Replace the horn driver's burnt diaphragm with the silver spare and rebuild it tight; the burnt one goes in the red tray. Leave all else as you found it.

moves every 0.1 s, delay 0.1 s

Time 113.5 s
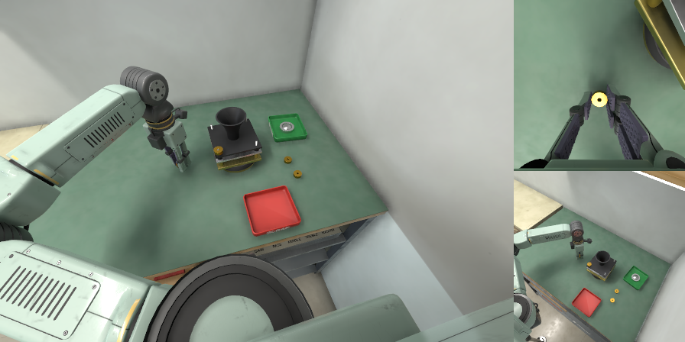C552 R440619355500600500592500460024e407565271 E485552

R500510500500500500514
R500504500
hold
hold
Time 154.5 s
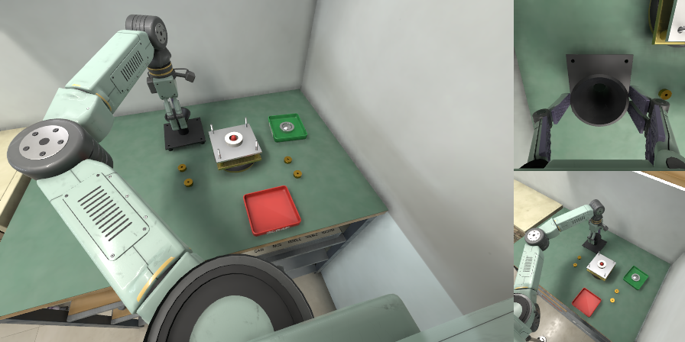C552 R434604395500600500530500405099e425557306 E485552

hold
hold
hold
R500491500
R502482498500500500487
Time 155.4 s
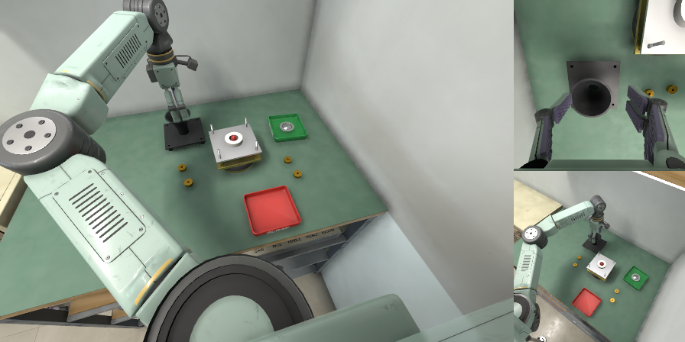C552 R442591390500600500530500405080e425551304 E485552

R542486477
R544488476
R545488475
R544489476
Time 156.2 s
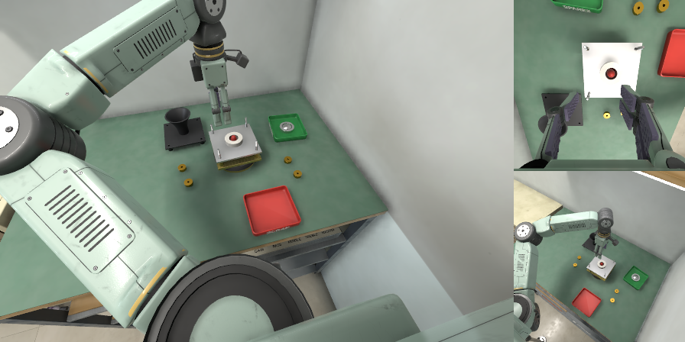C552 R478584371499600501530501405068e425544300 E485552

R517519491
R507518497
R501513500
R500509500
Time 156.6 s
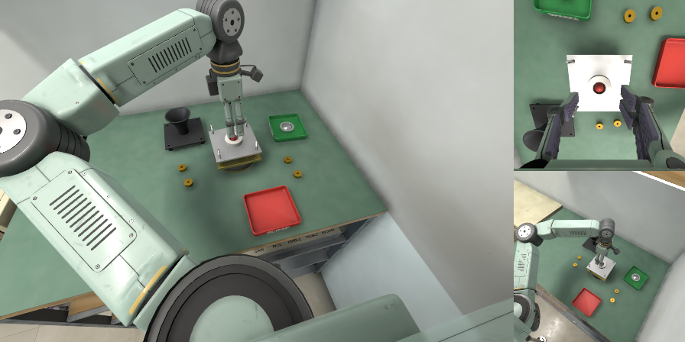C552 R482591368500600500530500405068e424547301 E485552

R499504500
hold
R500500500
hold
R500502500
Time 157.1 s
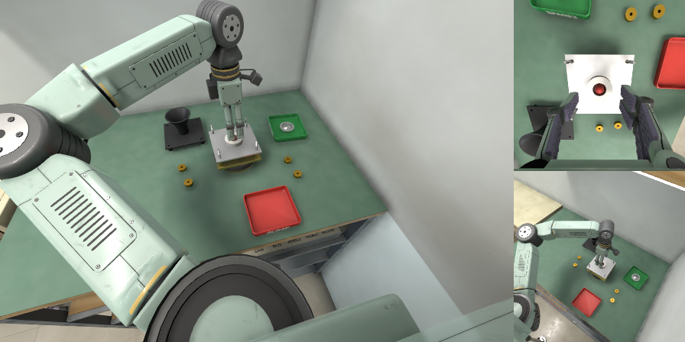C552 R482592368500600500530500405068e424547301 E485552

R500513500
R500525500
R500526500
R500520501500500500476
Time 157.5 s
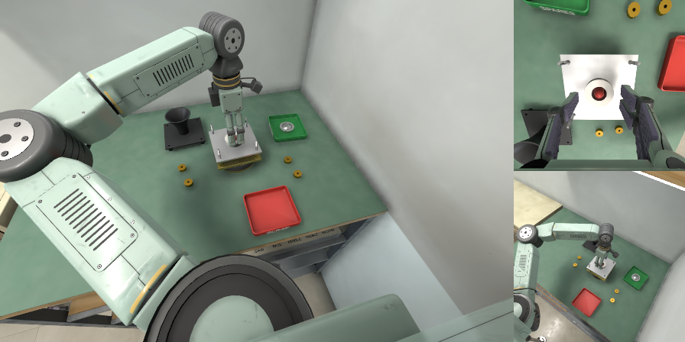C552 R482600368500600500530500405068e423551301 E485552

R500510500
R500505500
hold
hold
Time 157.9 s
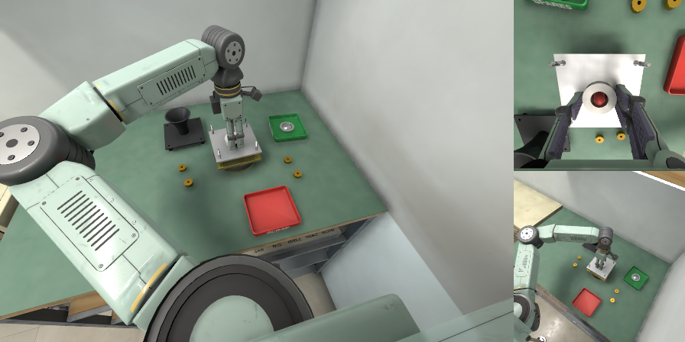C552 R482603368500600500530500405052e423552301 E485552

hold
R500497500
R500493500500500500492
R500487500
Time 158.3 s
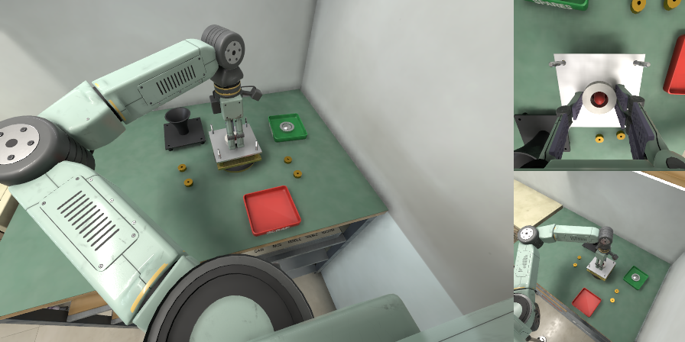C552 R482601368500600500530500405052e423552301 E485552

R500482499
R497469490
R492461479
R486469463e485490470
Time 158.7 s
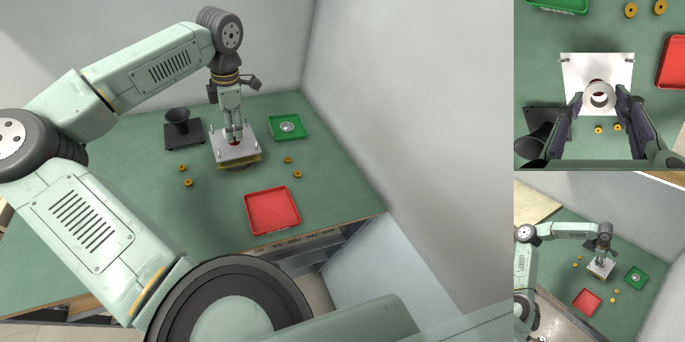C552 R481590364500600501530501405051e422546297 E485552

R482485452
R480499447
R480506445e478500447
R481516449e482497444
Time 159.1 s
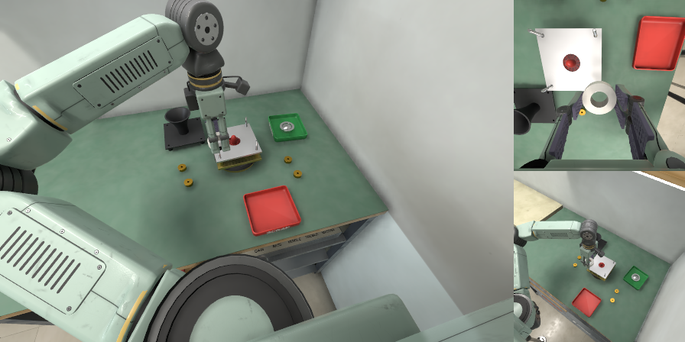C552 R473587344500600501530501405051e413546278 E485552

R483526453e485505448
R487539463
R491548475
R495551488
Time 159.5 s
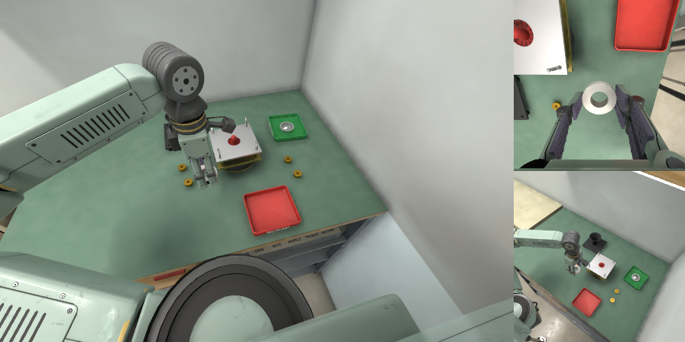C552 R467602328500600500530500405051e407552261 E485552

R499548496
R500538500
R500526500
R500516500
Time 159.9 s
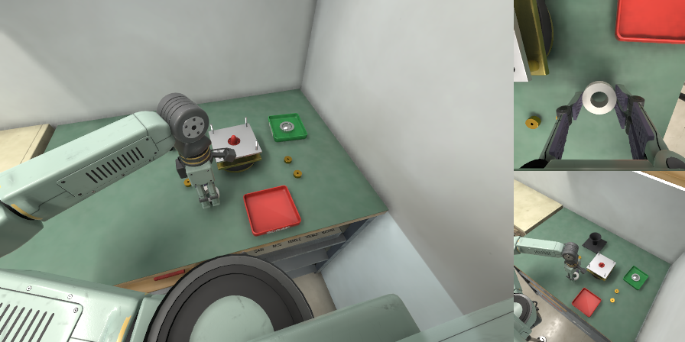C552 R467618327500600500530500405051e405559261 E485552

R500509500500500500516
R500504500
hold
hold
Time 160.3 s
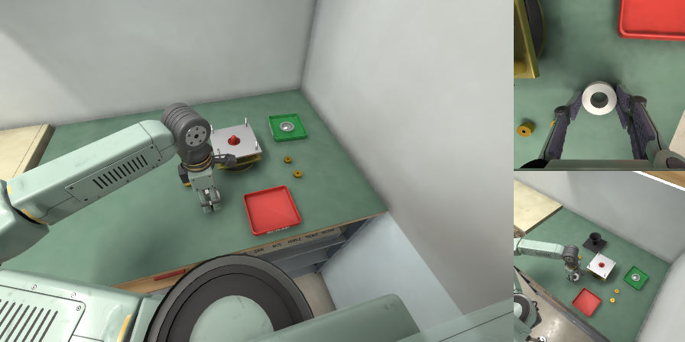C552 R467621327500600500530500405063e405561261 E485552

hold
hold
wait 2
R500491500
R500480500500500500487
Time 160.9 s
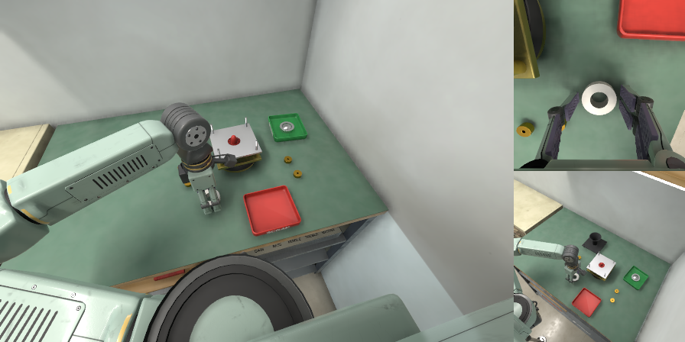C552 R467620327500600500530500405068e405561261 E485552

R500464501
R501452504500500500474
R504446511
R508448520500500500477
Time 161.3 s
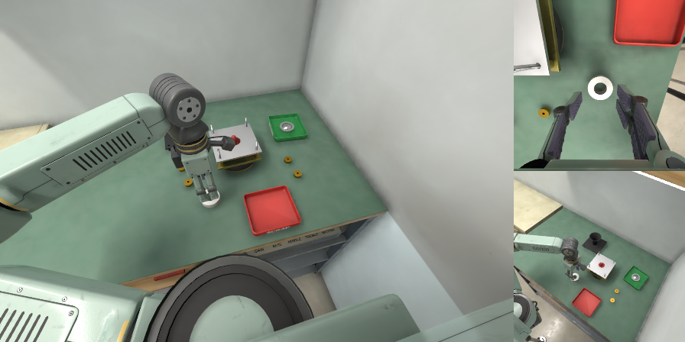C552 R467601329500600500530500405049e407551262 E485552

R512456532
R515466540
R518473547
R519478550
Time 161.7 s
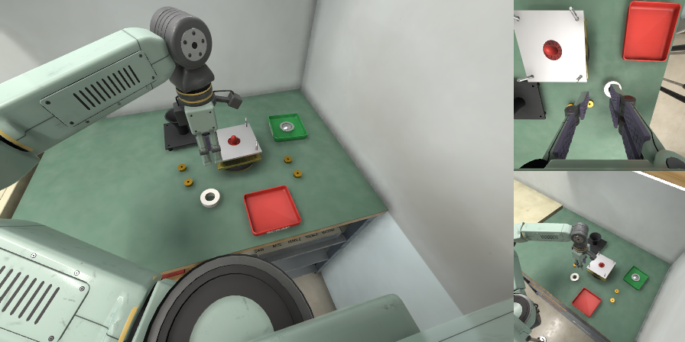C552 R473586344500600500530500405035e414542278 E485552

R519483552
R518490550
R516507542
R512523531
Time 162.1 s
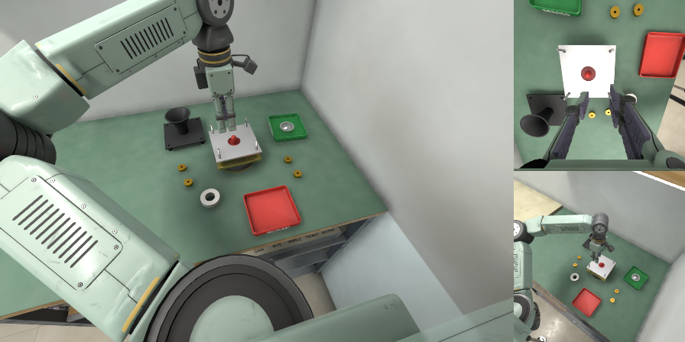C552 R481582364500600499530499405035e424538296 E485552

R505527516
R501522505
R500515500
R500509500
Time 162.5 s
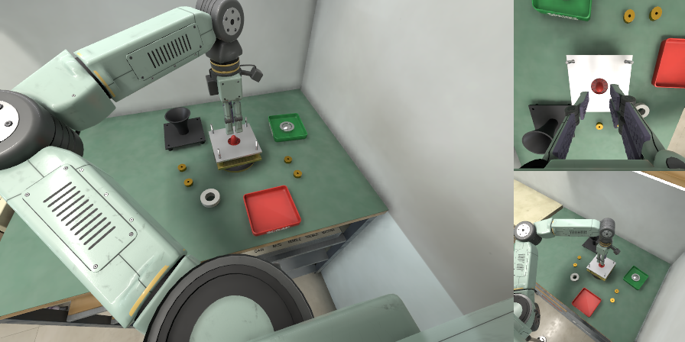C552 R482591368500600500530500405035e425542300 E485552

R500505500
hold
hold
hold
R499513500
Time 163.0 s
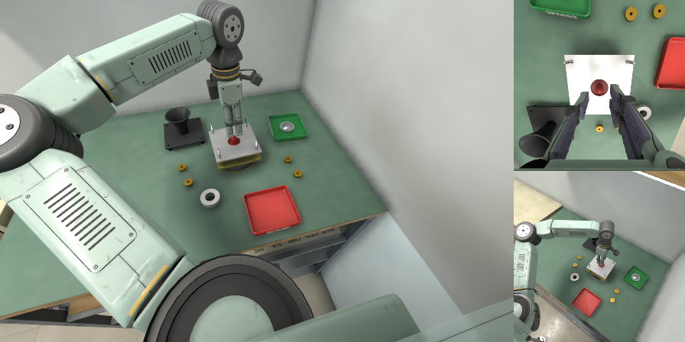C552 R482592368500600500530500405035e425543299 E485552

R499524500
R499526500
R500518501500500500476
R500511500
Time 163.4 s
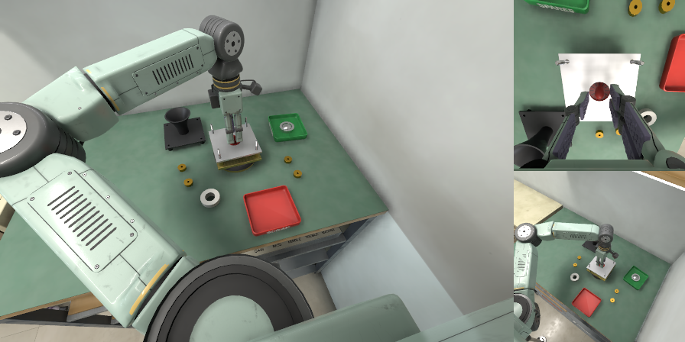C552 R482600368500600500530500405035e423547300 E485552

hold
R500501500
hold
hold
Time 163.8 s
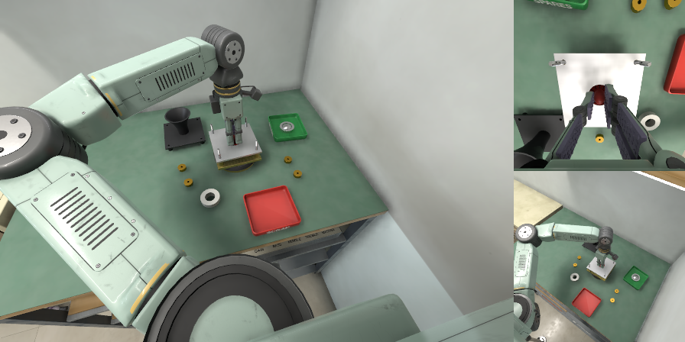C552 R482602368500600500530500405017e423548300 E485552

R500496500
R500491500500500500493
R500483500500500500504
R500476500
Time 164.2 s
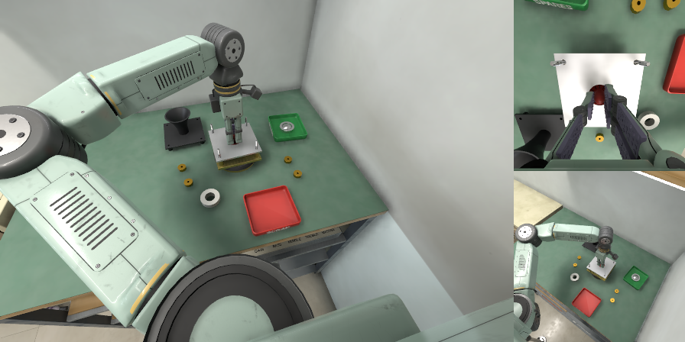C552 R482600368500600500530500405016e424546300 E485552

R500469500
R499464499
R491460495
R481460490
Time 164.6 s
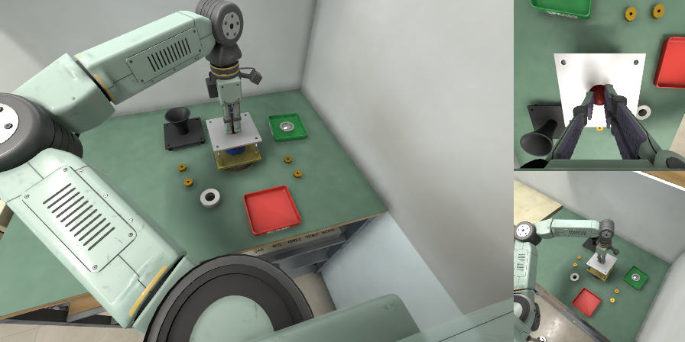C552 R481587368500600500530500404016e425540298 E485552

R468475484
R458493479
R453507477
R454512477
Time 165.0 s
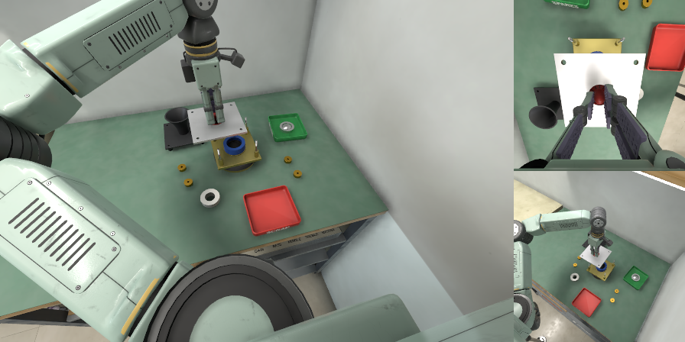C552 R467580361500600500530500404016e418540285 E485552

R454514477
R453515477
R454514477
R453514476e489506460
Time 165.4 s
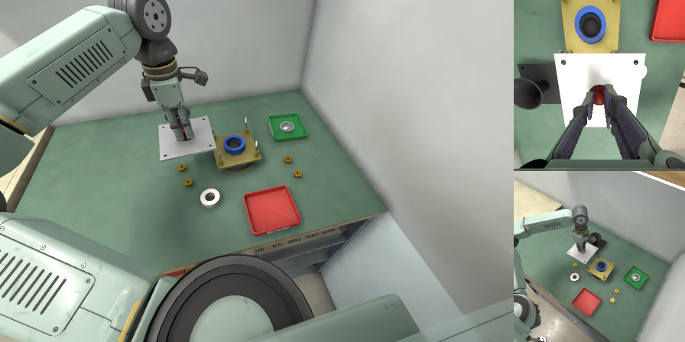C552 R448586352500600500530500404016e410546270 E485552

R454514477e493499459
R454514477e495501462
R454515477
R454516477
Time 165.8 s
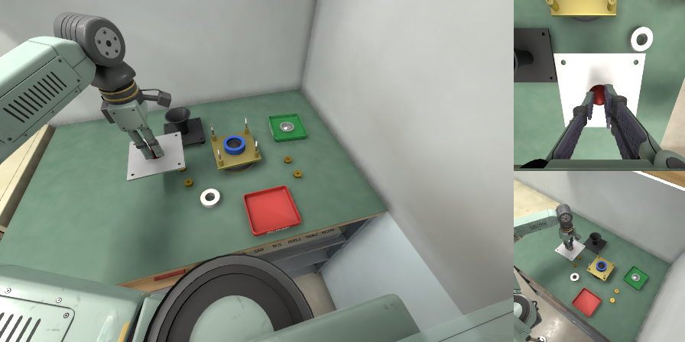C552 R429592342500600500530500404016e407548254 E485552

R458522479
R463529481
R475536487
R485538493
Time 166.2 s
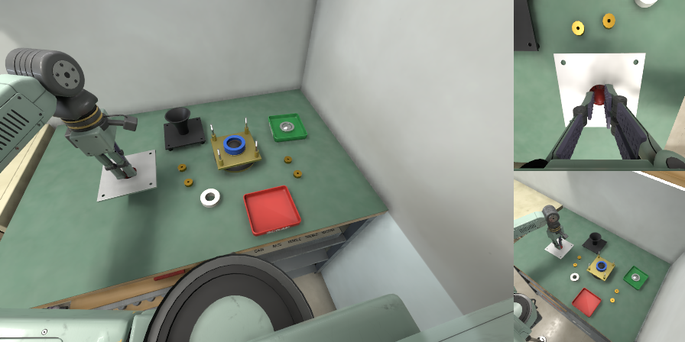C552 R412603334500600500530500405016e406556244 E485552

R493534497
R498524499
R501514500
R501508500500500500518
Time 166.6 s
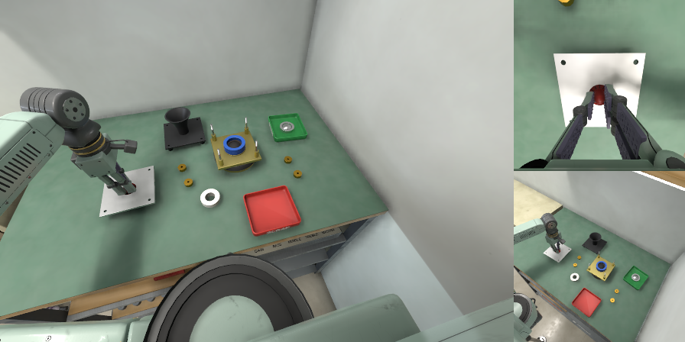C552 R409616332500600500530500405016e405562242 E485552

hold
R500500500
hold
R500499500
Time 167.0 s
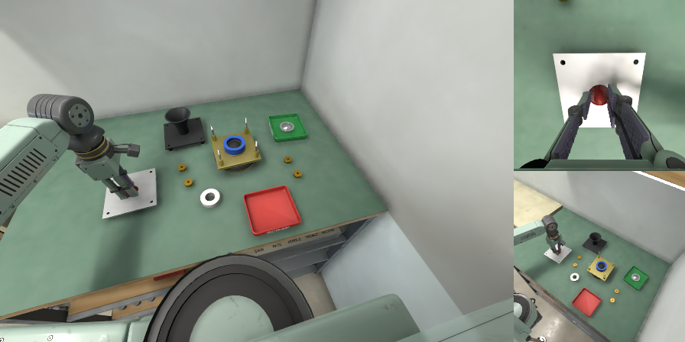C552 R409617332500600500530500405034e405562242 E485552

hold
hold
R500491500
R502481501500500500513
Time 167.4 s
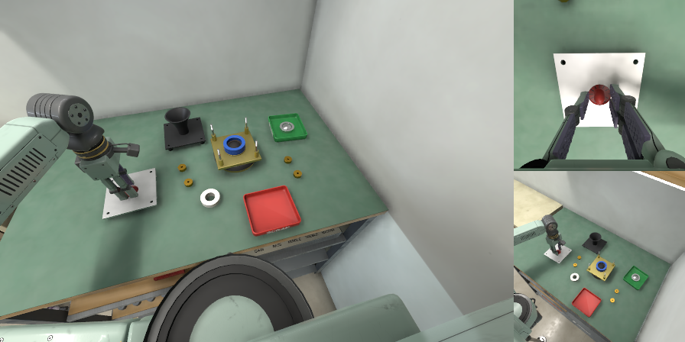C552 R409616332500600500530500405034e405562242 E485552

R513470507
R525466513500499500525
R537468518
R544475521500500499525
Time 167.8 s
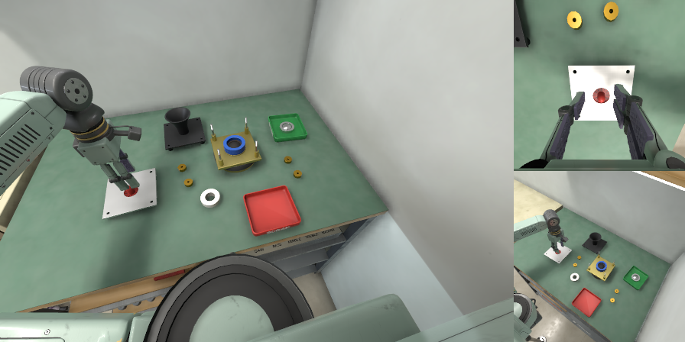C552 R418603337500600500531500405056e406554248 E485552

R546481523
R547483524500500500518
R547484524
R548484524
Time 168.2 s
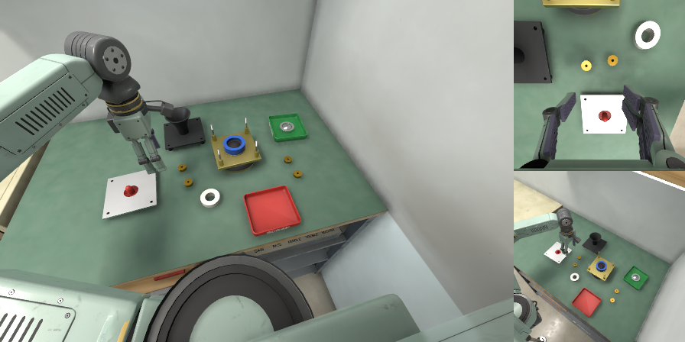C552 R438595347500600500530500405083e408548262 E485552

R548483524
R547483523
R547484523
R548484524
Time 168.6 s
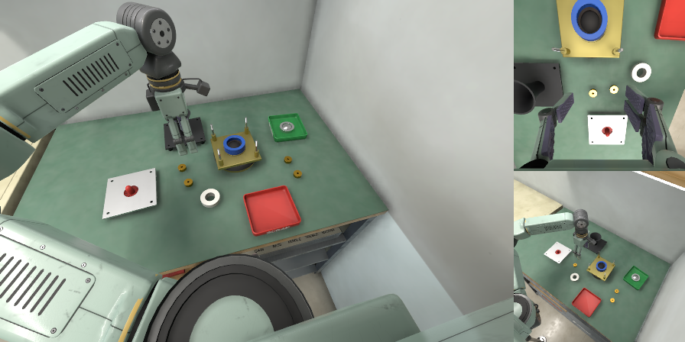C552 R455589355500600500530500405083e412543274 E485552

R548485524
R547488524
R542500521
R534512517
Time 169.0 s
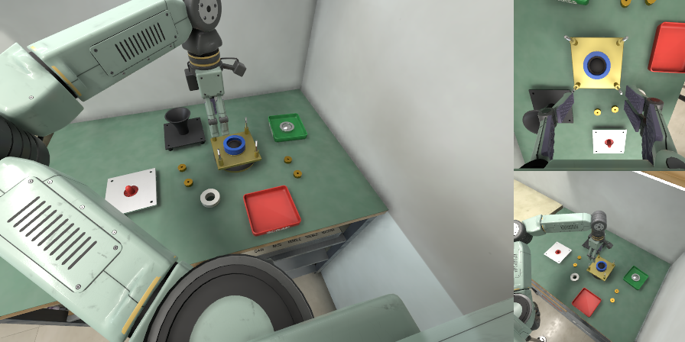C552 R477584366500600500530500405083e424537294 E485552

R520518510
R507517504
R500512500
R499508500
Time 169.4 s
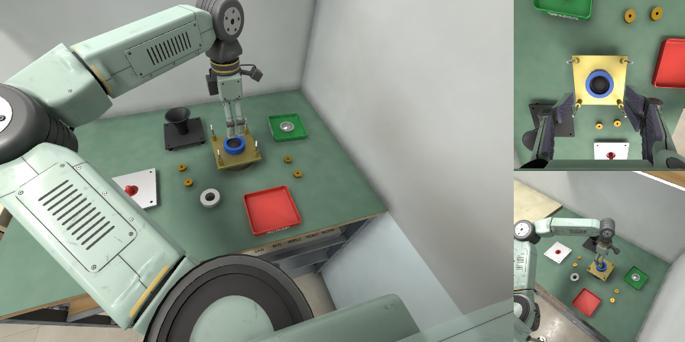C552 R482591368500600500530500405083e426540299 E485552

R500505500
R500502500
hold
hold
R500512500
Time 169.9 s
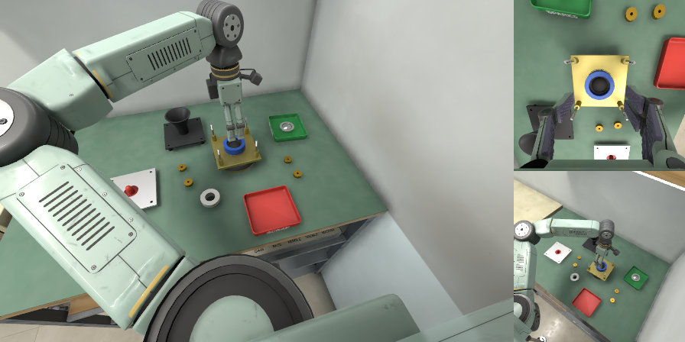C552 R482592368500600500530500405083e425540299 E485552

R500525500
R500532500
R500529500
R500524499
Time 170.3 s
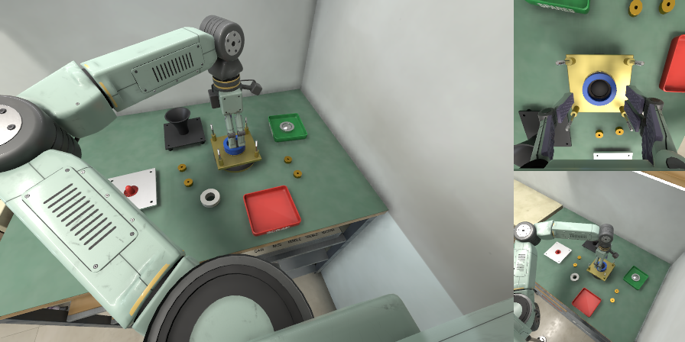C552 R482601368500600500530500405083e424545299 E485552

R500518500501500500476
R500511500
R500505500
R500501500
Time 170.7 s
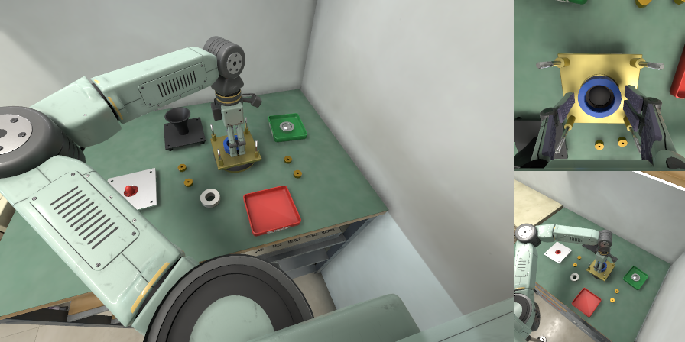C552 R482608368500600501530501405074e423548299 E485552

R500500500
hold
hold
R500500500500500500492
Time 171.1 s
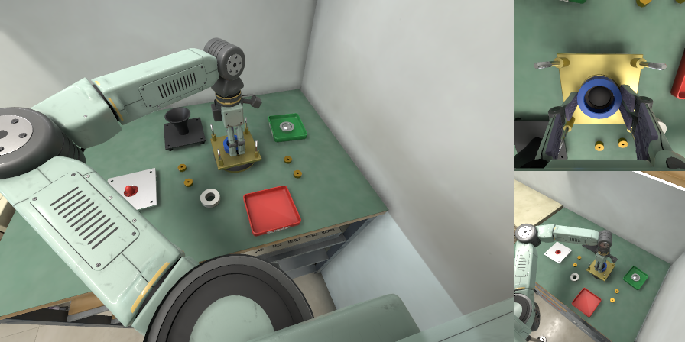C552 R482608368500600501530501405066e423548299 E485552

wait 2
R500497500
R500494500
R500488500
R501481500
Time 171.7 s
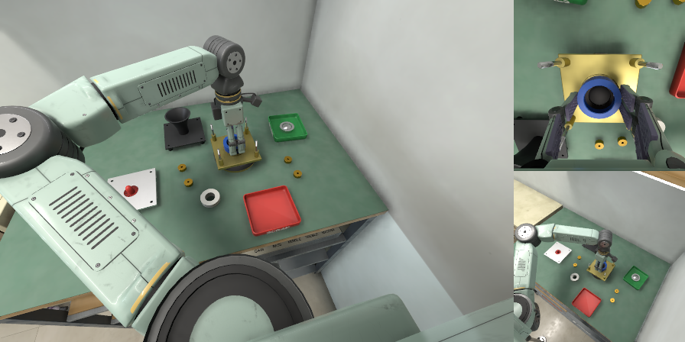C552 R482606368500600501530501405066e423547299 E485552

R504466500
R510455500
R524457500
R539471500
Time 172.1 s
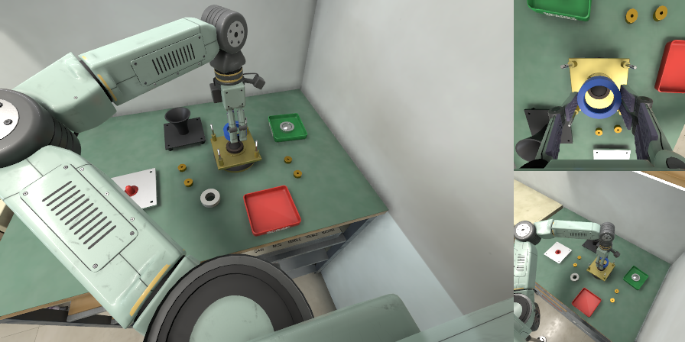C552 R487590368500600501530501405066e427539300 E485552

R549489500
R553503500e525503530
R555510499e525514533
R555512500
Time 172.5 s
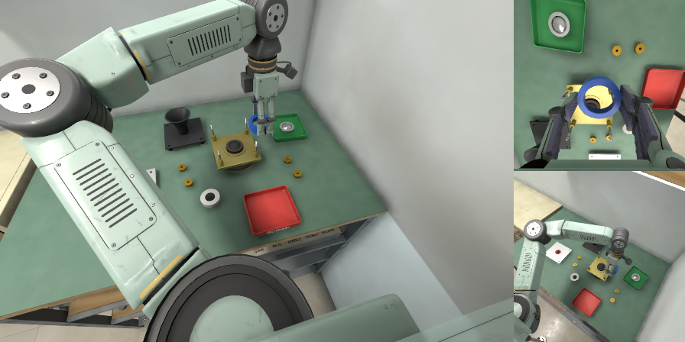C552 R508589368500600501530501405066e438539312 E485552

R554512500
R554511500500500499500
R555513500
R553517500
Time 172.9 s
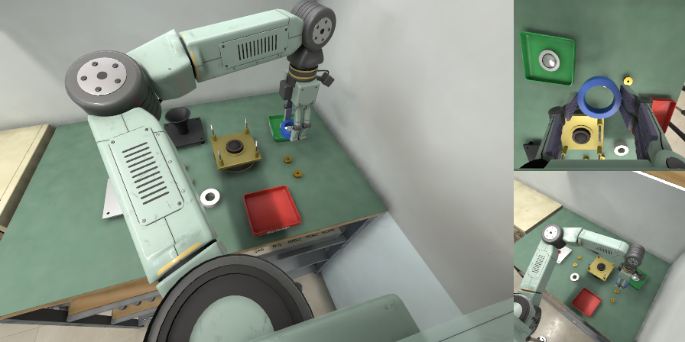C552 R531594368500600500530500405066e453540323 E485552

R547526499
R540535500
R526542500
R514543500
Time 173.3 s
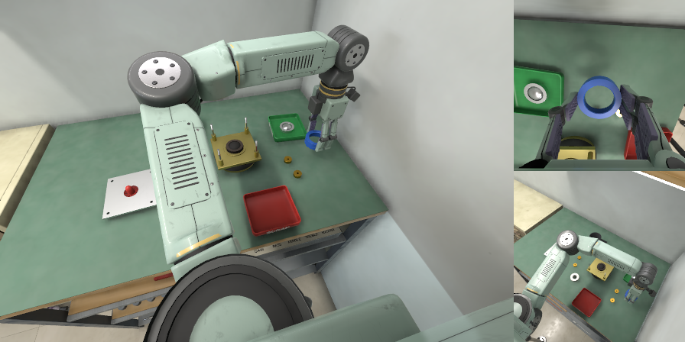C552 R547605368500600500530500405066e463544330 E485552

R505536500
R501527500
R500516500
R500509500500500500517
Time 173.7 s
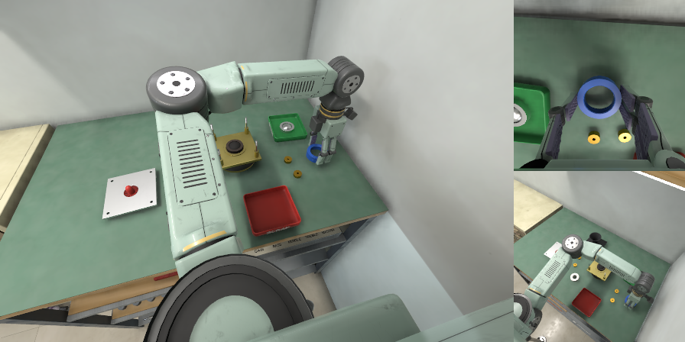C552 R549619368500600500530500405066e465551333 E485552

R500504500
hold
hold
hold
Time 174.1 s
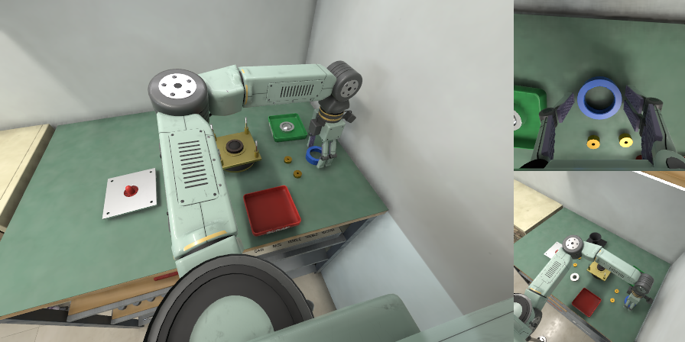C552 R549620368500600500530500405083e465552333 E485552

hold
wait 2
R500491500
R498481500500500500487
R490466500
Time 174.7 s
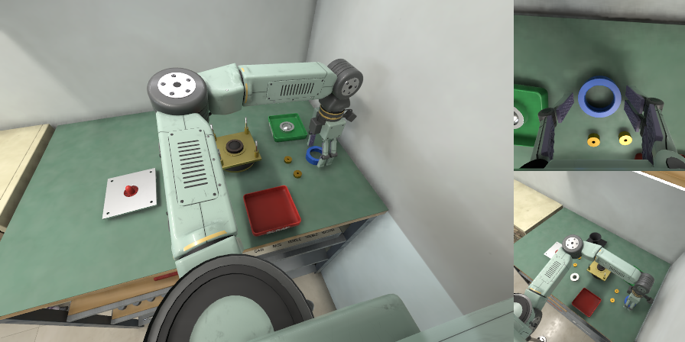C552 R549617368500600500530500405082e465550332 E485552

R479456500500500500484
R465458500
R455465500
R450473500
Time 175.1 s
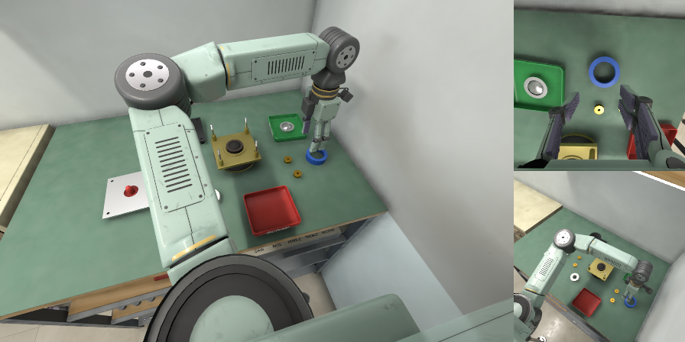C552 R536600368500600501530501405066e455542326 E485552

R447475500
R447478500
R445477501
R445477501
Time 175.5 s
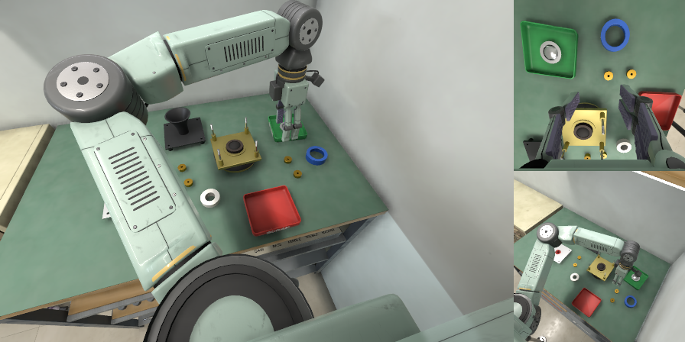C552 R514590368501600501530500405066e441539315 E485552

R447477500
R446479500
R447485500
R455502501
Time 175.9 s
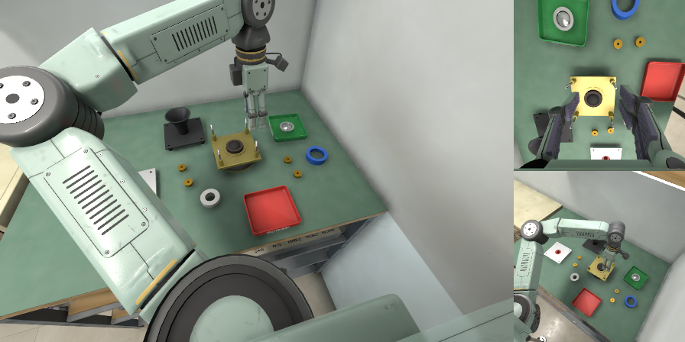C552 R491582368501600501530500405066e430538303 E485552

R465519501
R482525500
R494520500
R500513500
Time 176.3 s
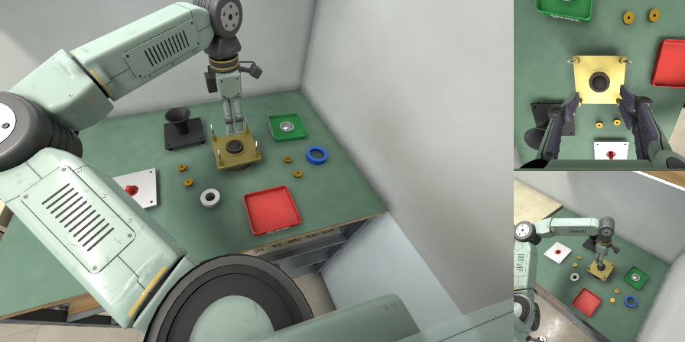C552 R482589368500600500530500405066e425543299 E485552

R501509500
R500505500
hold
hold
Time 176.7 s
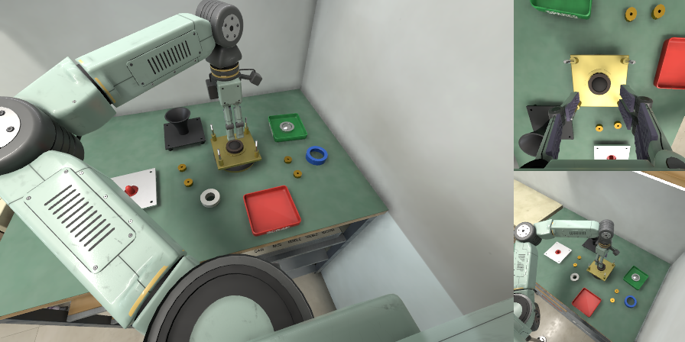C552 R482592368500600500530500405066e424544299 E485552

R501513500
R501527500
R501534500
R500532500
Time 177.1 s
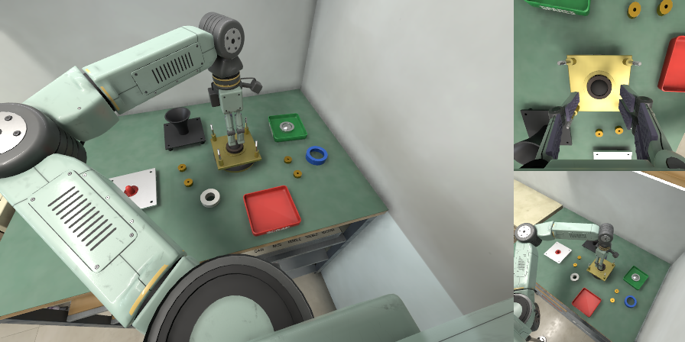C552 R482601368500600500530500405066e423548300 E485552

R500526500
R500518501500500500481
R500510500
R501505500
